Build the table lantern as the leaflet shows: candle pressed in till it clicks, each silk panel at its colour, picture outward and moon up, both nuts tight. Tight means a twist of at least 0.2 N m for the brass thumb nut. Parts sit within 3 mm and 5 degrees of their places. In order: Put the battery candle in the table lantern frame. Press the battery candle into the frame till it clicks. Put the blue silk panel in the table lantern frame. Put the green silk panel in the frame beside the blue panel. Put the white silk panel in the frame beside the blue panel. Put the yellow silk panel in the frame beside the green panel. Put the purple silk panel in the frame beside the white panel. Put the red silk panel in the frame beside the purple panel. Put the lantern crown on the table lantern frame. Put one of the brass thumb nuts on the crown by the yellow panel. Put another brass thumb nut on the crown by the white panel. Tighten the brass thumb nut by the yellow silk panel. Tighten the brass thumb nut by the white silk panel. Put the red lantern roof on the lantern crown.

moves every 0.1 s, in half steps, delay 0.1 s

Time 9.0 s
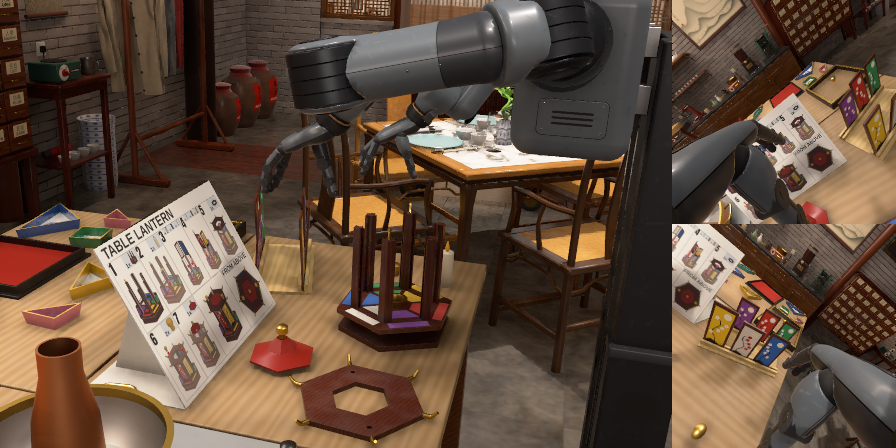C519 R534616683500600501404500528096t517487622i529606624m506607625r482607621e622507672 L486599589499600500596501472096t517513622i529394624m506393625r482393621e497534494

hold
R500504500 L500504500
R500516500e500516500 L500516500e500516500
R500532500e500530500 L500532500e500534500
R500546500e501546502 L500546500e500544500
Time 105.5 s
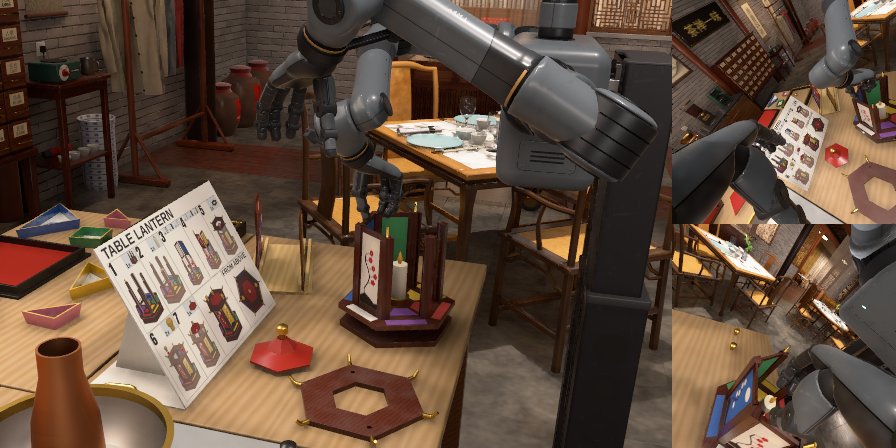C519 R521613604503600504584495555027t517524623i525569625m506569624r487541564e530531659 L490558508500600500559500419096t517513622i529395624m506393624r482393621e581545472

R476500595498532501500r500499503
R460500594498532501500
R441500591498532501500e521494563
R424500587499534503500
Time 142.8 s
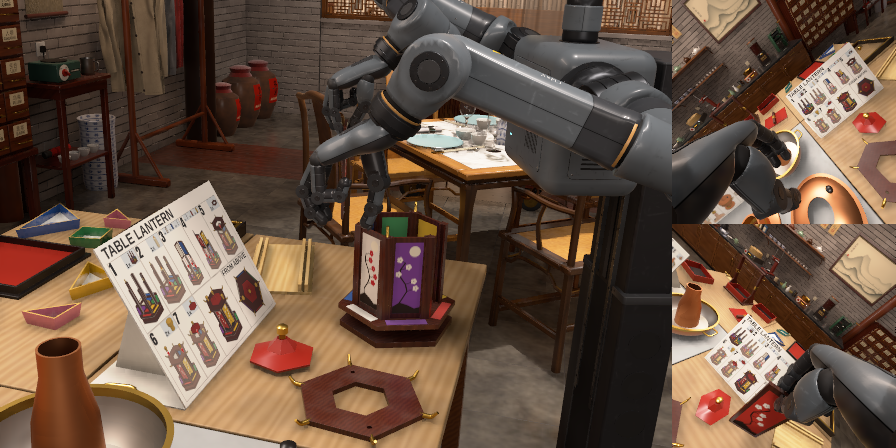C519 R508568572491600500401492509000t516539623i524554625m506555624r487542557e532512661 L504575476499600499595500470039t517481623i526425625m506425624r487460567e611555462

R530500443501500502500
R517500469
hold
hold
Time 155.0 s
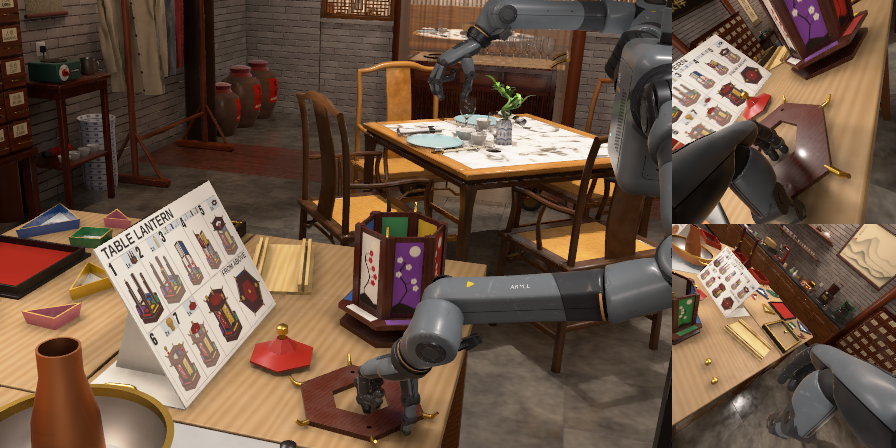C519 R575575721500600500400501492041t517518623i526575625m506575624r487541567e685528707 L525672513501600499562499421066t517495623i527412625m506412624r487460567e619592478

L500500500
hold
L499500498
hold
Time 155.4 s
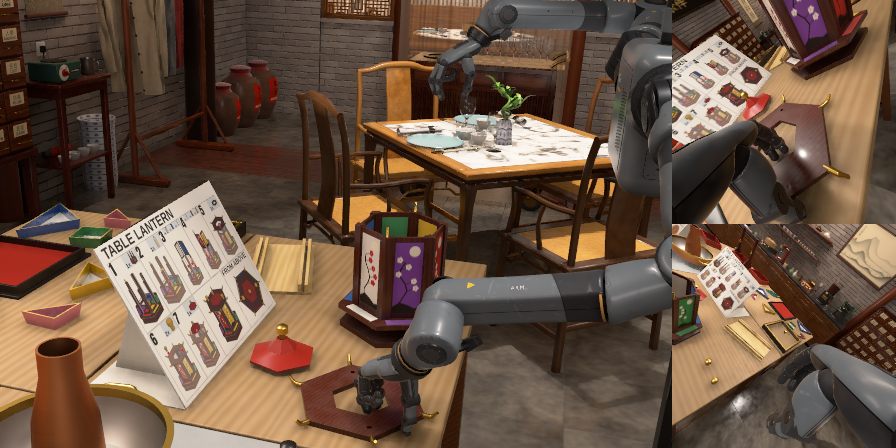C519 R575575721500600500400501492041t517518623i526575625m506575624r487541567e685528707 L525672513500600500562499421066t517495623i527412625m506412624r487460567e619592478

hold
hold
L500504500t500493500i500504500m500505500
L500508500
L500510500t500493500i500504500m500505500
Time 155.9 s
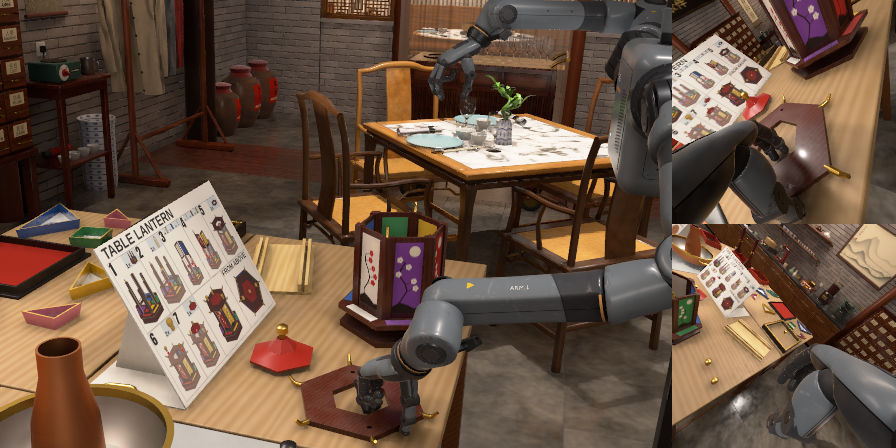C519 R575575721500600500400500492041t517518623i526575625m506575624r487541567e685528707 L525672513500600500562500421059t517490623i527414625m506414624r487460567e619592478

Lt500495500i500505500m500505500
Lt500500501m500505500
Lm500505500
Li500505500m500505500
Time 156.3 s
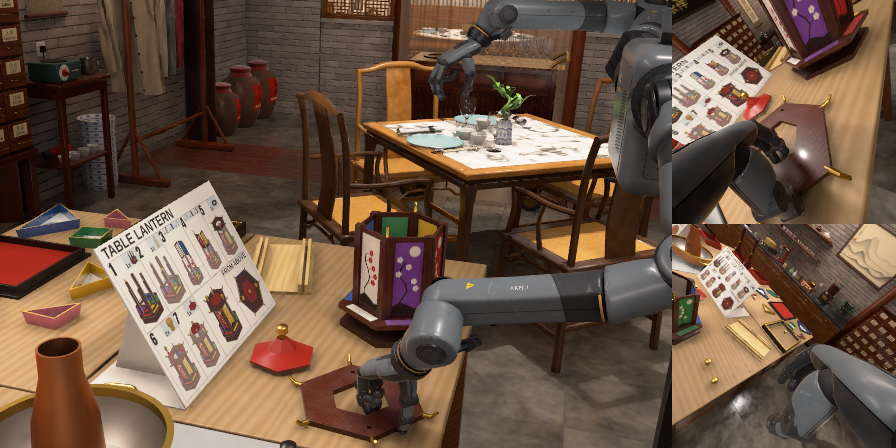C519 R575575721500600500400500492041t517518623i526575625m506575624r487541567e685528707 L525672514500600500562500421054t517489624i527417625m506419624r487460567e619592478

Lt500501500i500505500m500505500
Lm500505500
Lm500504500
Li500505500m500499500
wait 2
Li500505500
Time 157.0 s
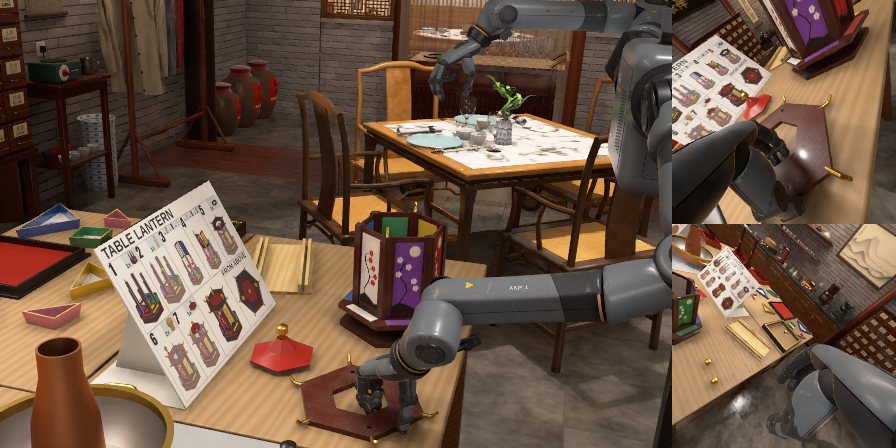C519 R575575722500600500400500492041t517518623i526575625m506575624r487541567e685528707 L525672514500600500562500421053t517490624i527419625m506422624r487460567e619592479

hold
Lt500492500i500504500m500503500
Lt502476497i499511499m500511498r500500497
Lt503462491i499519497m500517495
Lt504460488i499518496m500520493r500500497
Lt504459488i498519496m500523493r500500497
Lr500500497
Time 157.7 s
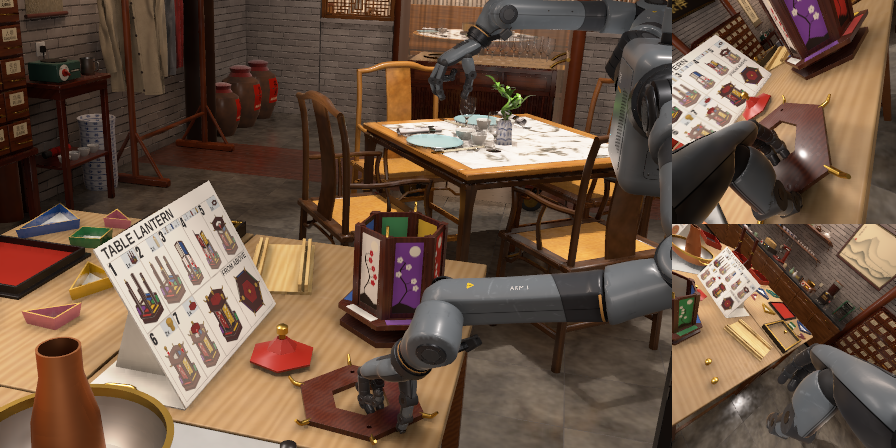C519 R575575721500600500400500492041t517518623i526575625m506575624r487541567e685528707 L525672513500600500562500421046t517485624i526423624m506423624r487460563e619592478

Lt504460487m500524492r500500497
L501506497r500500497
L503488497
L501464497r500499498
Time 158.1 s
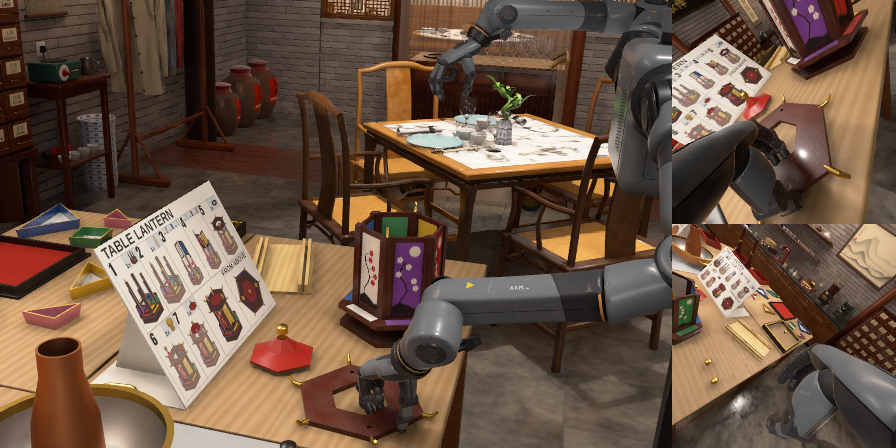C519 R575575721500600500400500492041t517518623i526575625m506575624r487541567e685528707 L525672513500600500562499421045t517485624i526423624m506423624r487460559e620591478

L498418501
L501382502
L502364504i498520496r500499499
L503364501
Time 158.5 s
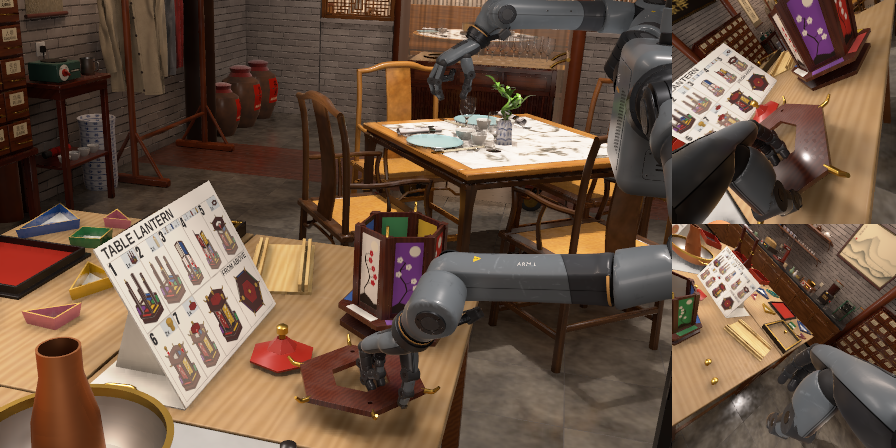C519 R574575721501600500400501492041t517518623i526575625m506575624r487541567e685528707 L525654513500600499562499422045t517485623i526423625m506423625r487459558e622582472

L501362502
L500362504
L502364521500504500500
L510372544500510500500
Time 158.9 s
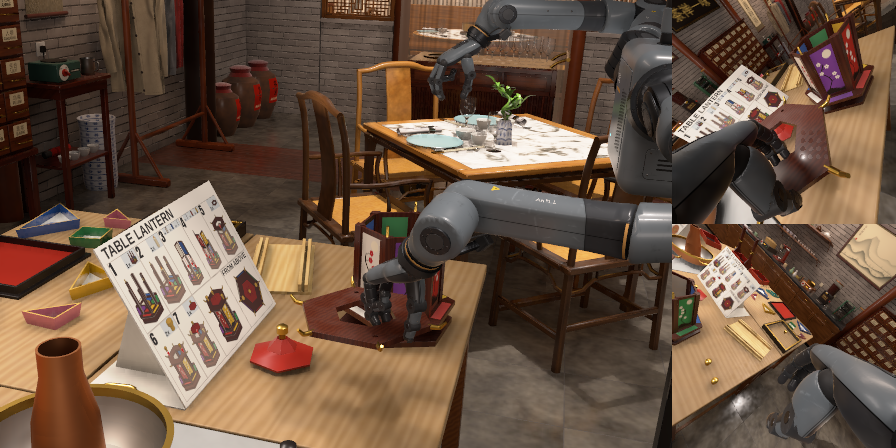C519 R574575721501600500400501492041t517518623i526575625m506575624r487541567e685528707 L525624514500600499562499422045t517485623i526423625m506423625r487458557e623571467

L519400579502518499500
L525434607502522499500
L527468623502526499500e451476504
L528490630502528499500e441482510
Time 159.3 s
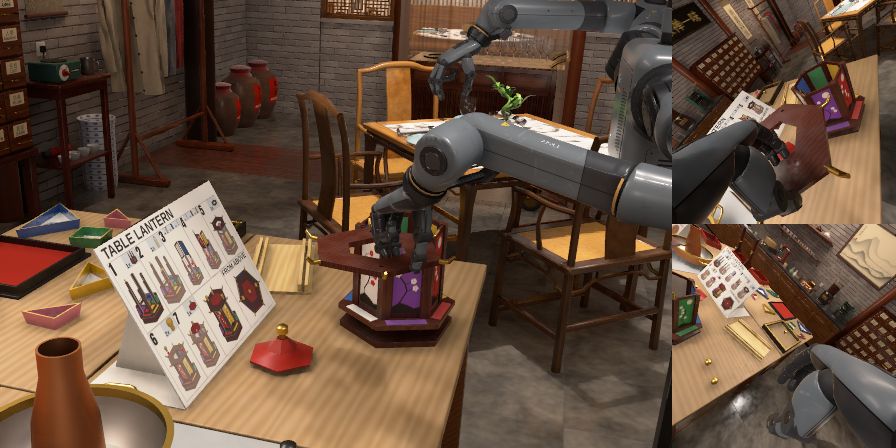C519 R575575721500600500400501492041t517518623i526575625m506575624r487541567e685528707 L529606532500600498551499414045t517485623i526423625m506423625r487458557e615565467

L528498630503528501500
L527498628503526501500
L530498629503526501500
L530498631504528500500
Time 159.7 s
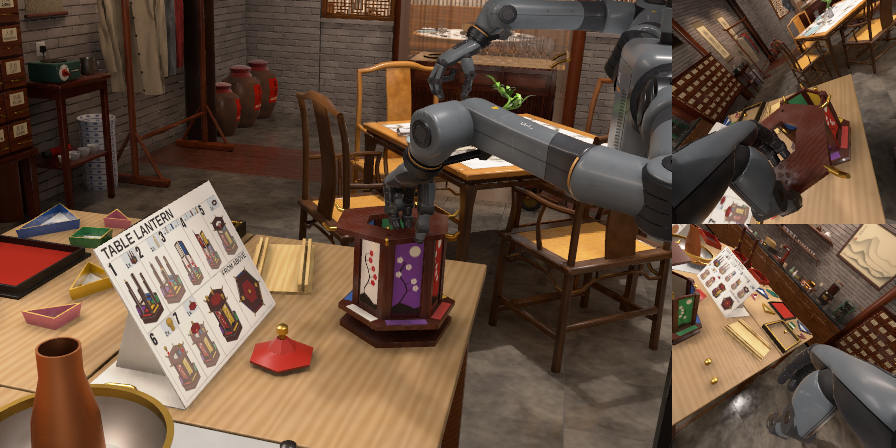C519 R574575721501600500400501492041t517518623i526575625m506575624r487541567e685528707 L535606560501600498532498405045t516485623i526423625m506423625r487458557e599566473

L527498628505528502500
L527498621505526502500
L521498593503518501500
L514498562503512501500
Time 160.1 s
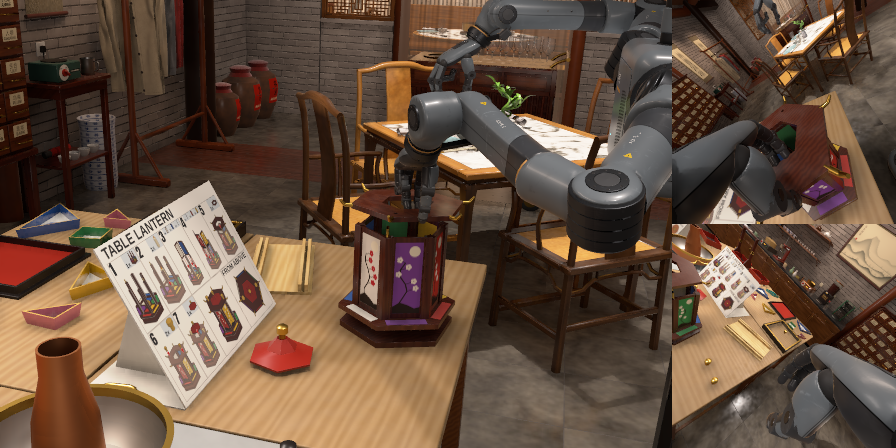C519 R574575721501600500400501492041t517518623i526575625m506575624r487541567e685528707 L541606586500600499514499401045t516485623i526423625m506423625r487458557e583575487

L508498529
hold
hold
hold
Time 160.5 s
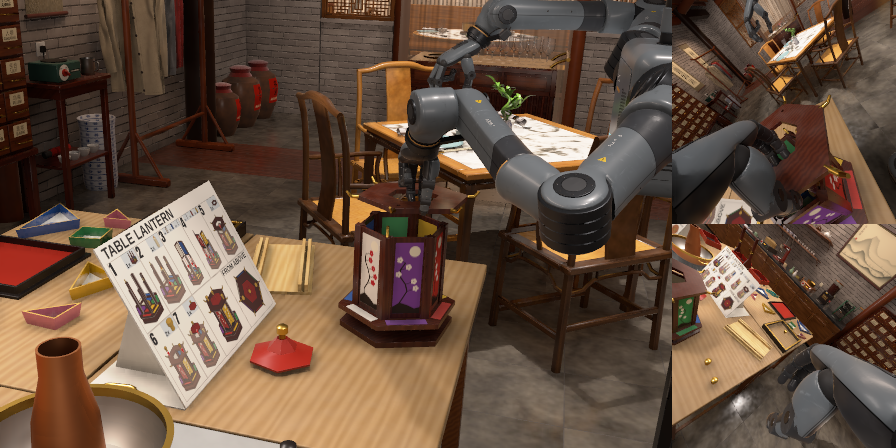C519 R575575721501600500400501492041t517518623i526575625m506575624r487541567e685527707 L542606591500600499510499401045t516485623i526423625m506423625r487458557e581576489

L491502489504500500500
L482506477
L476510469503500501500
L478510468503498501500
